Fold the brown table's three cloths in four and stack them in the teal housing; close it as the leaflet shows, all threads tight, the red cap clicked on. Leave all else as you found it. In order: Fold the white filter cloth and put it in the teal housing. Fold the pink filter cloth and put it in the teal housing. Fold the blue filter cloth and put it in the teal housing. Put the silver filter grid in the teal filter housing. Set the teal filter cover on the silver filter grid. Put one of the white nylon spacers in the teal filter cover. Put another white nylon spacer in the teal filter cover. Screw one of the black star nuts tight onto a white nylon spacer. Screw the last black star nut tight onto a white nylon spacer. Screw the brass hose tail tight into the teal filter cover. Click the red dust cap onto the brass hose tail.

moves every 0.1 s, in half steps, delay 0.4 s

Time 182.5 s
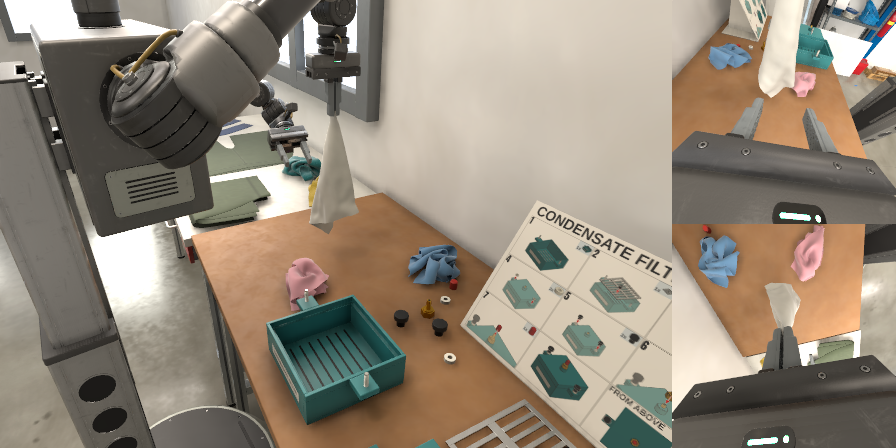C529 R498562487500600500409500459002e508480427 L473608532536542417408500460056e387548578

hold
hold
hold
hold
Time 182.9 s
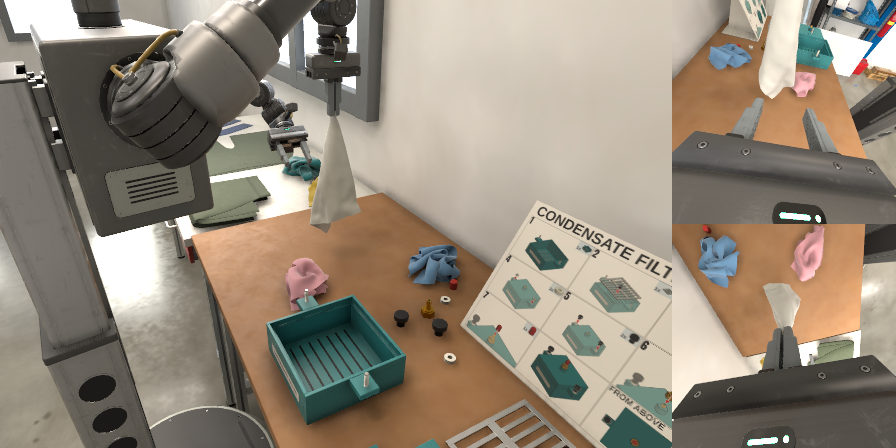C529 R498562487500600500409500459002e508480427 L473608532536542417408500460056e387548578

hold
hold
hold
hold
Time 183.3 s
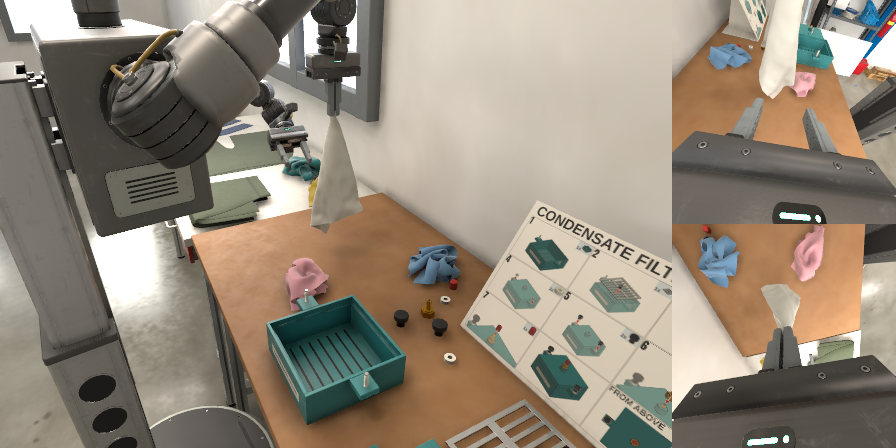C529 R498562487500600500409500459002e508480427 L473608532536542417408500460056e387548578

hold
hold
hold
hold
hold
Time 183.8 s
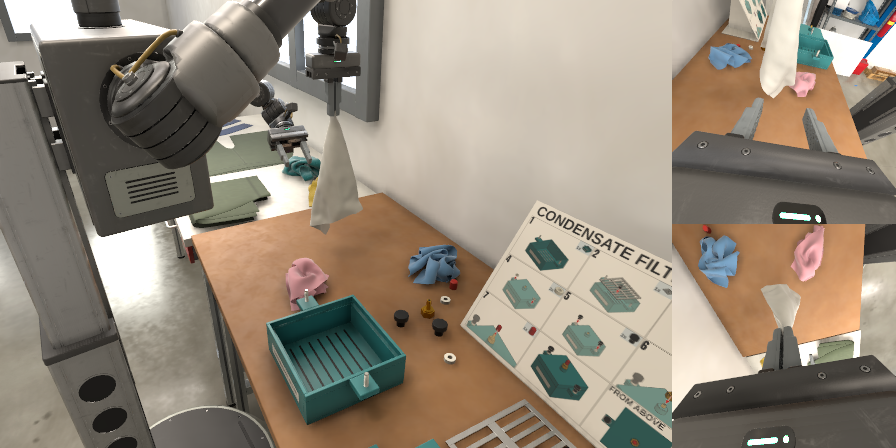C529 R498562487500600500409500459002e508480427 L473608532536542417408500460056e387548578

hold
hold
hold
hold
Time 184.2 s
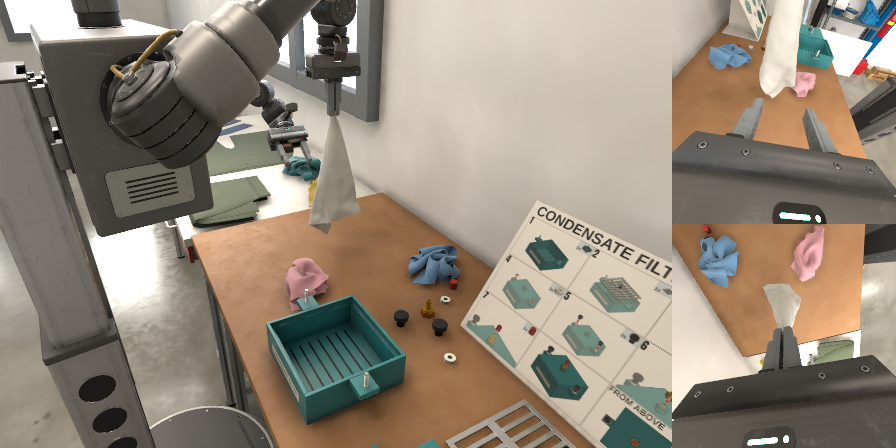C529 R498562487500600500409500459002e508480427 L473608532536542417408500460056e387548578

hold
hold
hold
hold
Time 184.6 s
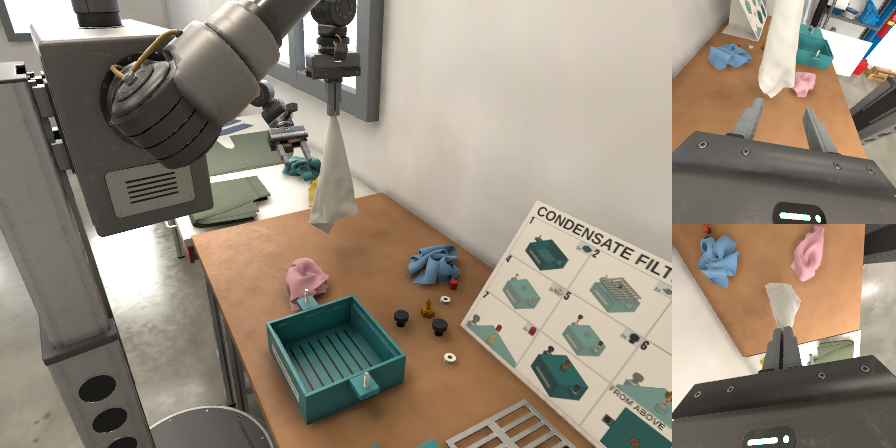C529 R498562487500600500409500459002e508480427 L473608532536542417408500460056e387548578

hold
hold
hold
hold
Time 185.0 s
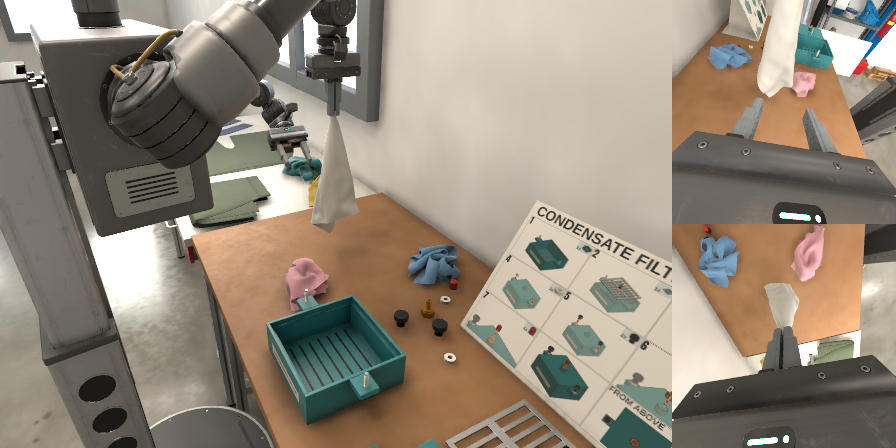C529 R498562487500600500409500459002e508480427 L473608532536542417408500460056e387548578

hold
hold
hold
hold
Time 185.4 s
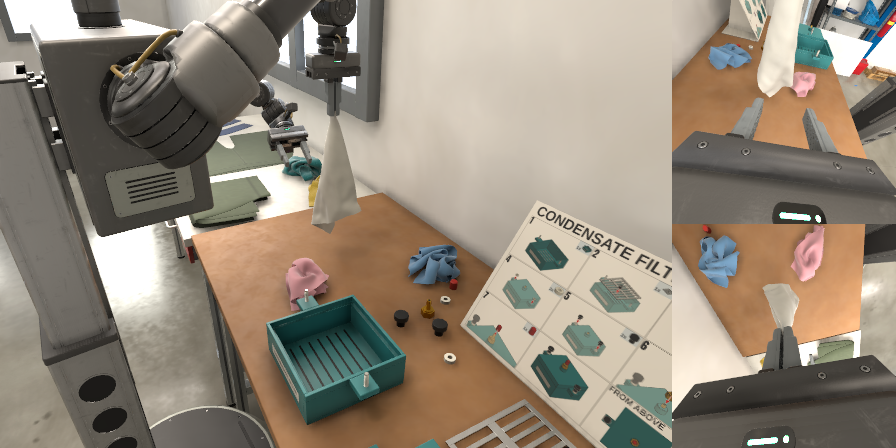C529 R498562487500600500409500459002e508480427 L473608532536542417408500460056e387548578

hold
hold
hold
hold
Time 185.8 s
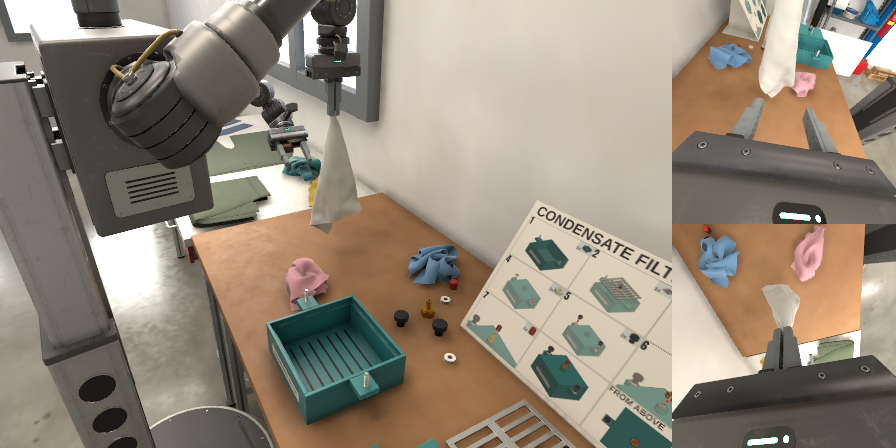C529 R498562487500600500409500459002e508480427 L473608532536542417408500460056e387548578

hold
hold
hold
R498500499501494498500
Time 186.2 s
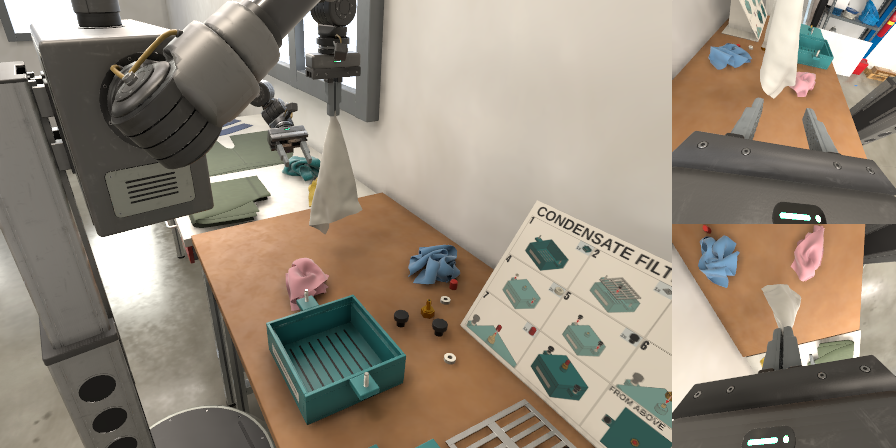C529 R498562487500600500409500459002e508480427 L473608532536542417408500460056e387548578

R497500501501486498500
R496500499500478500500
R496500499500472500500
R494500498500468500500
R494498498500466500500
R494498498500466500500
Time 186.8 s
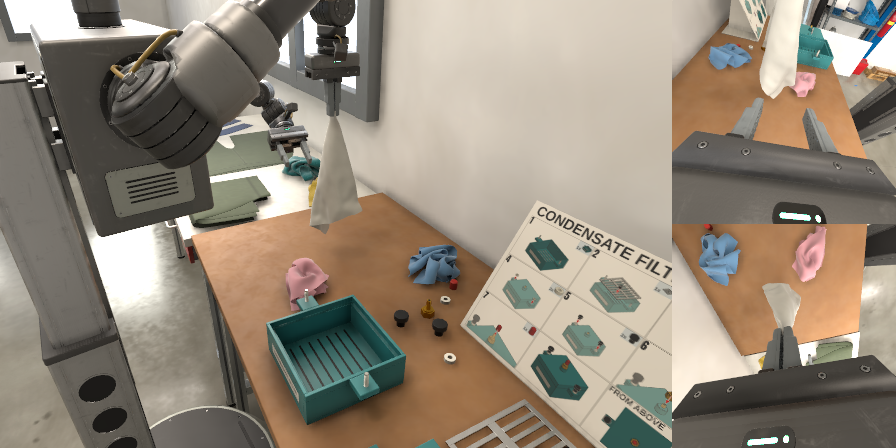C529 R497562487500600500411500455002e508479426 L473608532536542417408500460056e387548578

R494498498500468500500
R494500498500468500500
R496500499500468500500
R496500499500468500500
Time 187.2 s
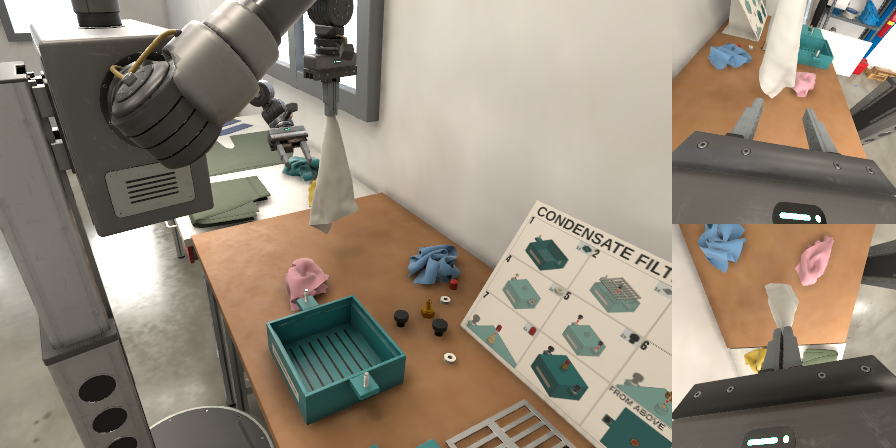C529 R496562487500600500424500435002e507478426 L473608532536542417408500460056e387548578

R494500498500468500500
R494500498500466500500
R494500498500466500500e491488499
R494500498500468500500
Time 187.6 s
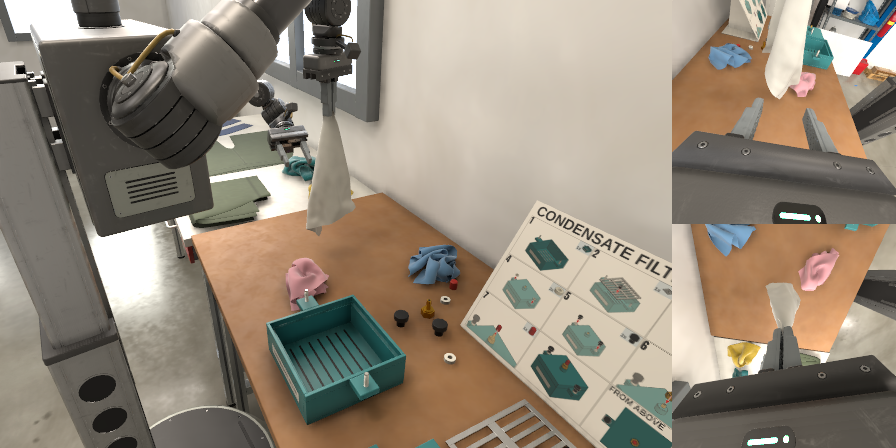C529 R495562487500600500438500422002e506477426 L473608532536542417408500460056e387548578

R494498498500468500500
R496500499500468500500
R496500499500468500500
R494500498500468500500
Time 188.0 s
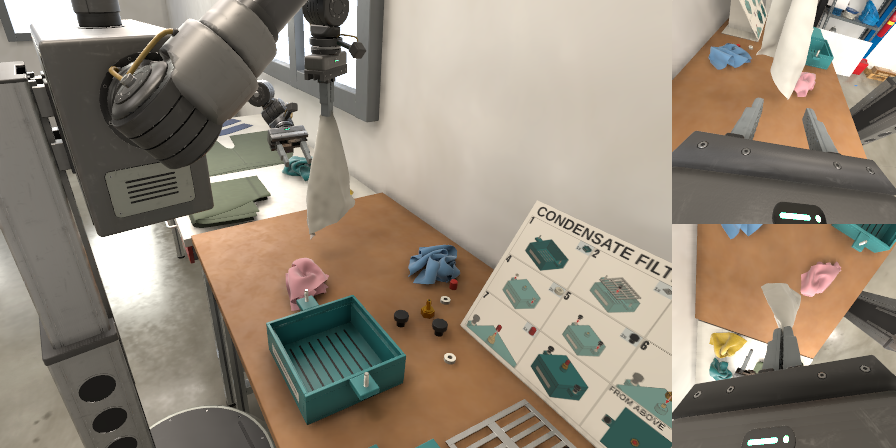C529 R494562487500600500460500408002e505475426 L473608532536542417408500460056e387548578

R494498498500468500500
R494500498500466500500
R494500498500468500500
R494500498500468500500
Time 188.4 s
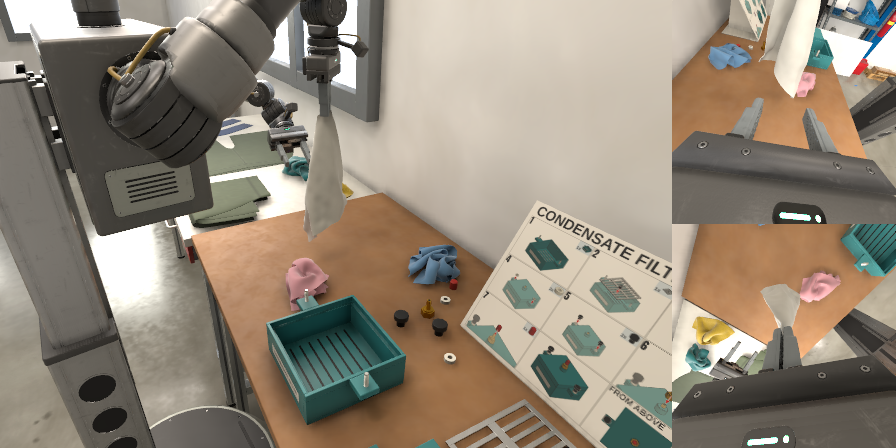C529 R493562487500600500481500402002e503474426 L473608532536542417408500460056e387548578

R496498499500468500500
R494498501500466500500
R493500500502468501500e489490498
R494500498500470500500
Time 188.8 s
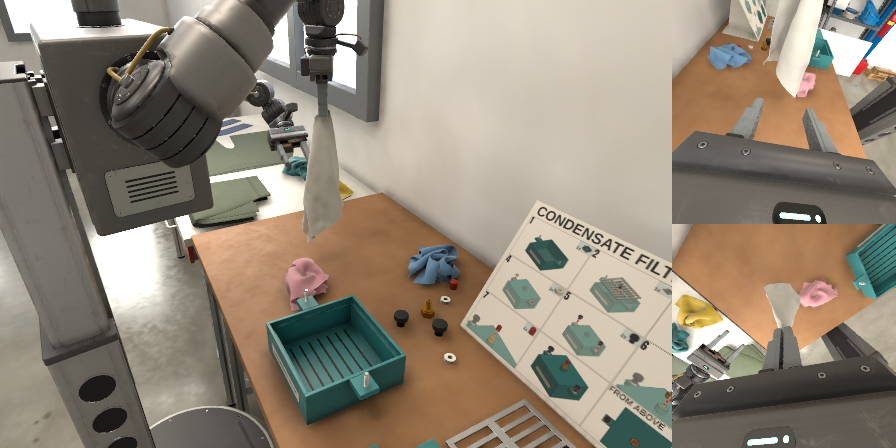C529 R492562487501600500501500400002e503473426 L473608531536542417408500460056e387548578

R497500498500474500500
R496498499500478500500
R498500499500484500500
R498500499
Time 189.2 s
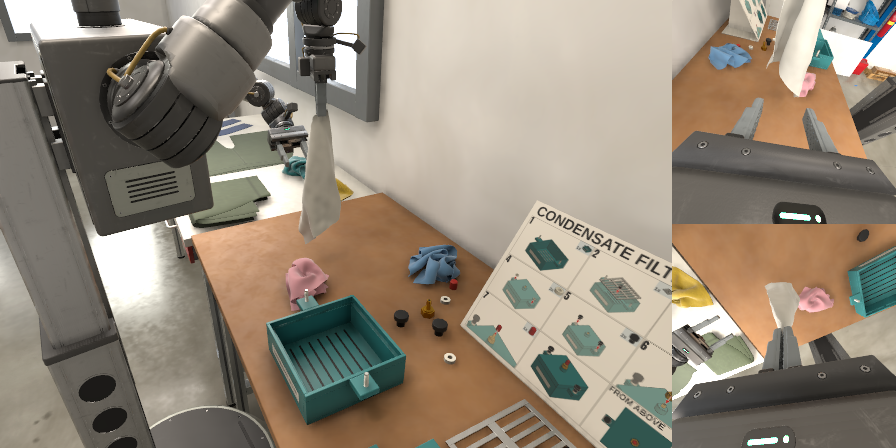C529 R491562487500600500524500403002e501472426 L473608532536542417408500460056e387548578

hold
hold
hold
hold
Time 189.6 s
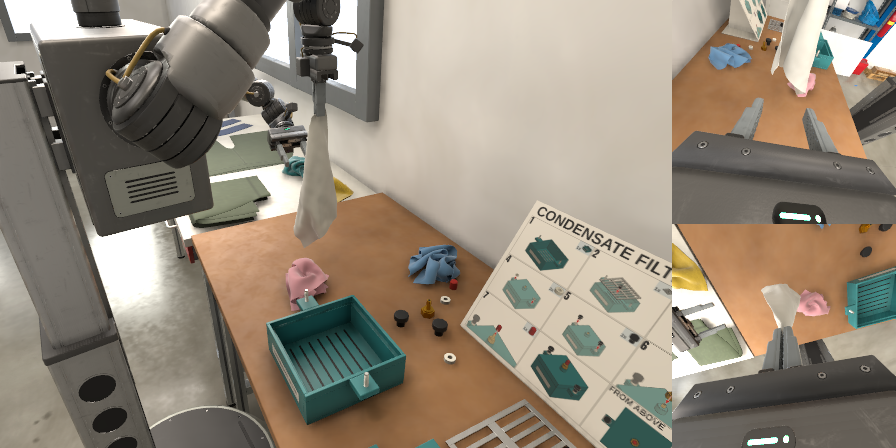C529 R490562487500600500539500408002e500471426 L473608532536542417408500460056e387548578

hold
hold
hold
hold
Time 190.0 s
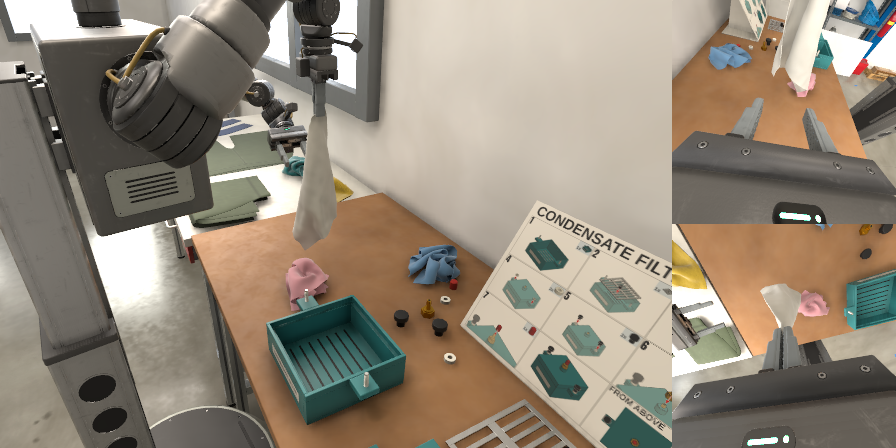C529 R490562486501600500540500408002e500471426 L473608532536542417408500460056e387548578

hold
hold
hold
hold
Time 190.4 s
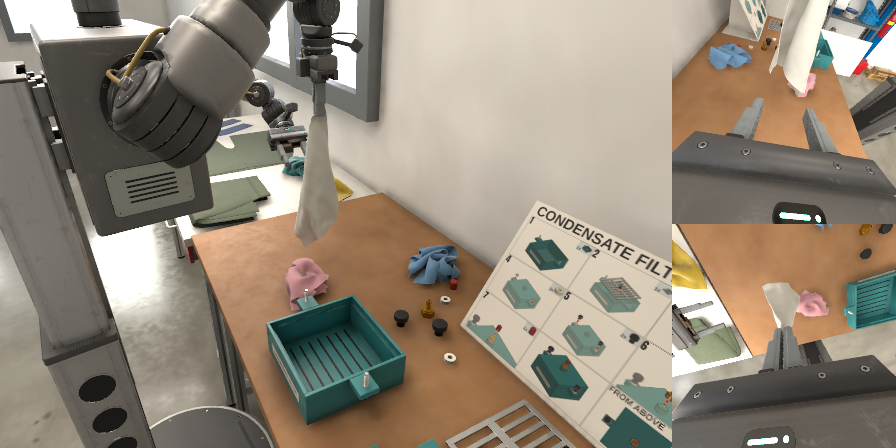C529 R490562487501600500540500408002e500471426 L473608532536542417408500460056e387548578

hold
hold
hold
hold
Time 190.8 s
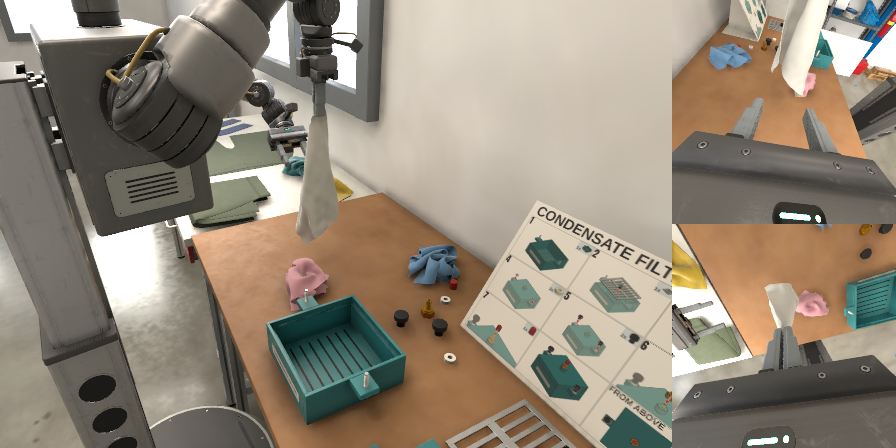C529 R490562487501600500540500408002e500471426 L473608532536542417408500460056e387548578

hold
hold
hold
hold
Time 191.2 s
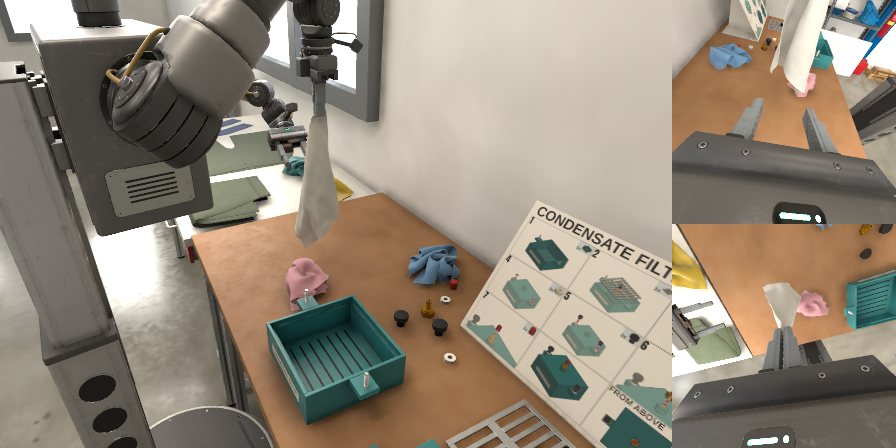C529 R490562486501600500540500408002e500471426 L473608532536542417408500460056e387548578

hold
hold
hold
hold
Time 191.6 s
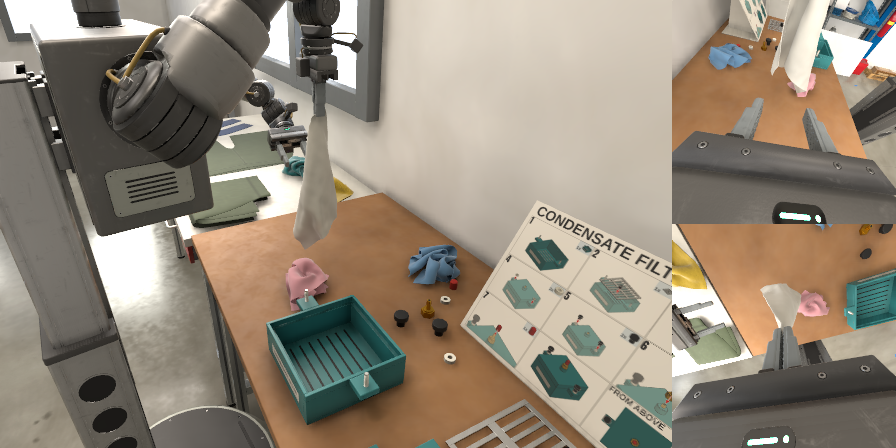C529 R490562487501600500540500408002e500471426 L473608532536542417408500460056e387548578

hold
hold
hold
hold
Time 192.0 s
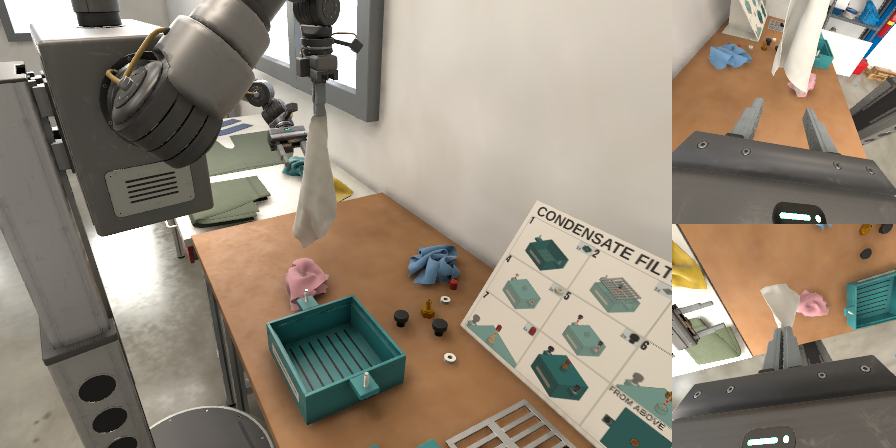C529 R490562487501600500540500408002e500471426 L473608532536542417408500460056e387548578

hold
hold
hold
hold
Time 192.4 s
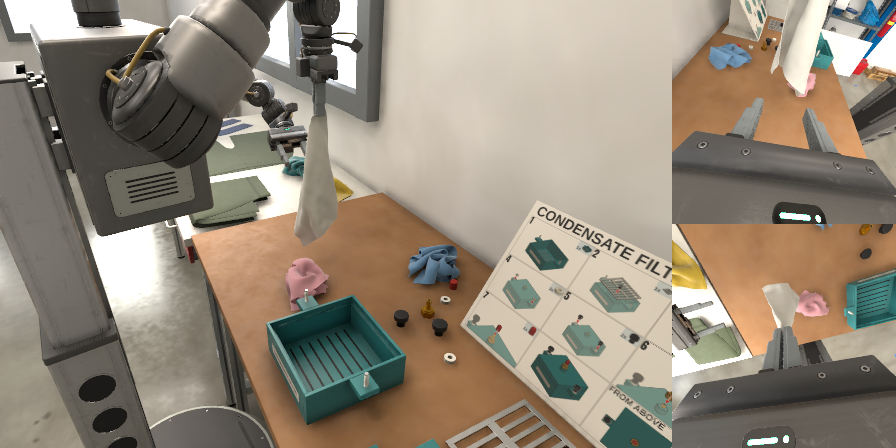C529 R490562487501600500540500408002e500471426 L473608532536542417408500460056e387548578

hold
hold
hold
hold
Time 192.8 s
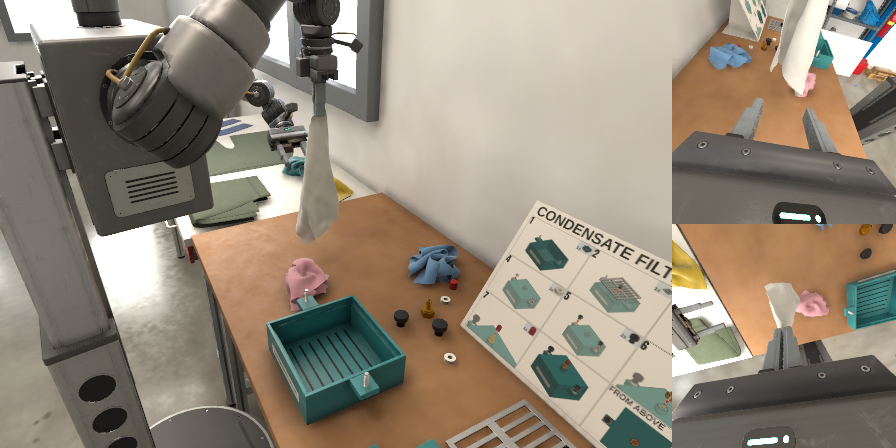C529 R490562487501600500540500408002e500471426 L473608532536542417408500460056e387548578

hold
hold
hold
hold
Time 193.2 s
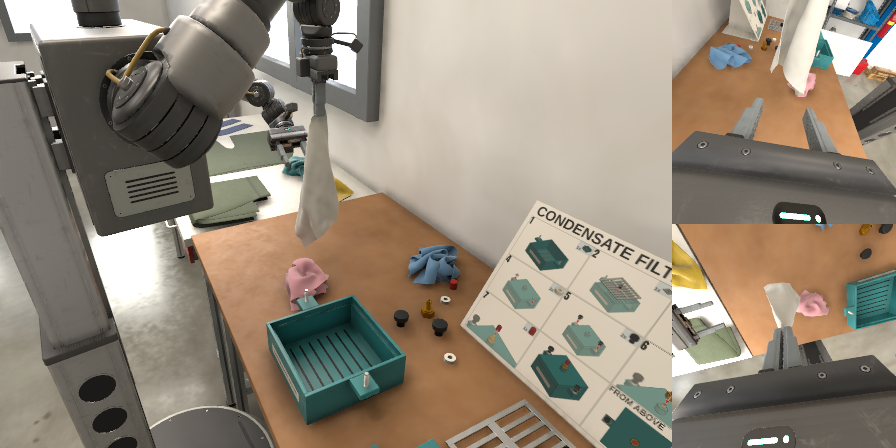C529 R490562487501600500540500408002e500471426 L473608532536542417408500460056e387548578

hold
hold
hold
hold
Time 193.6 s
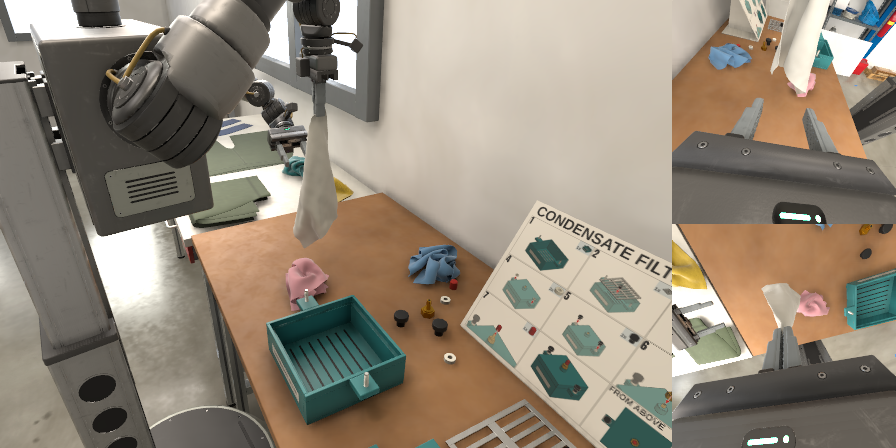C529 R490562487501600500540500408002e500471426 L473608532536542417408500460056e387548578

L509504489495500497495
L523508477489500495487
L536516464481500492500
L546520456476498489492
L549520451473498487500
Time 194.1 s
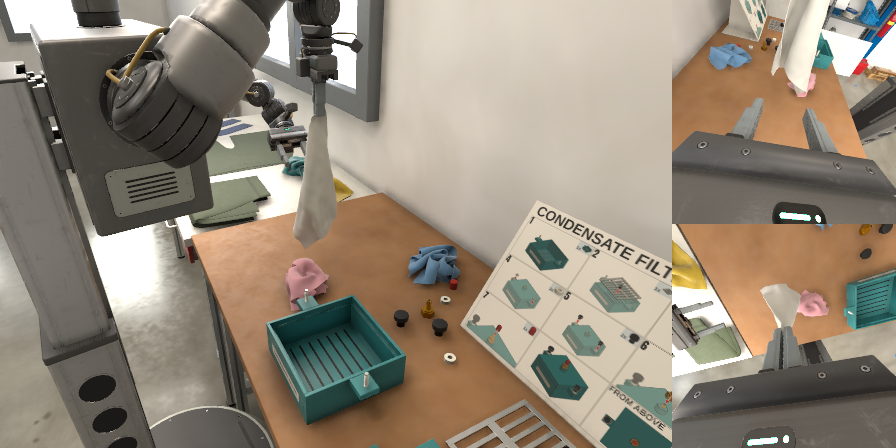C529 R490562486501600500540500408002e500471426 L473608531536542417408500460056e387548578

L546518449474498488500
L541516445483500493500
L536516442492500497500
L526510453
